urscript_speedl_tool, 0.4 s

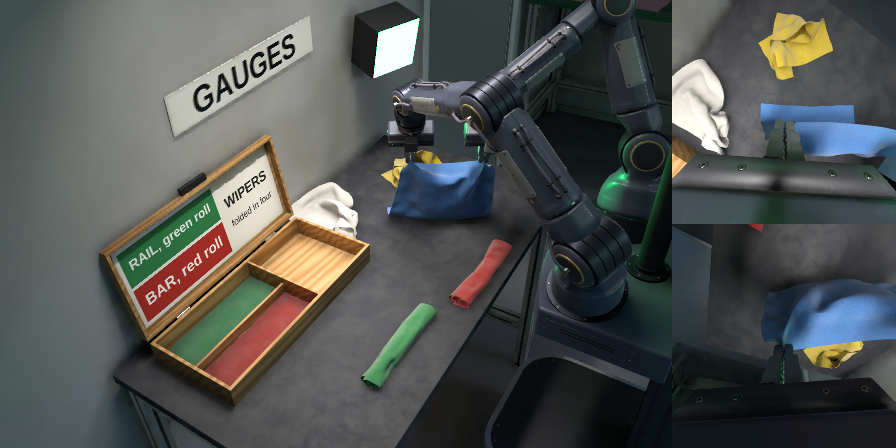R 319 880 1369, 3 94 35, -100 0 7, 2. L 133 878 1383, 2 94 34, 100 0 -7, 2. Base. Camera 1068, -4 62 79, 100 7 0

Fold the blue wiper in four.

speedl(in_tool([0.104, 0.000, 0.024, 0.00, 0.00, 0.00]), a=5) # right
rq_move(252) # right
speedl(in_tool([-0.103, 0.000, 0.026, 0.00, 0.00, 0.00]), a=5) # left
rq_move(252) # left
set_base([0.000, 0.000, 0.000])
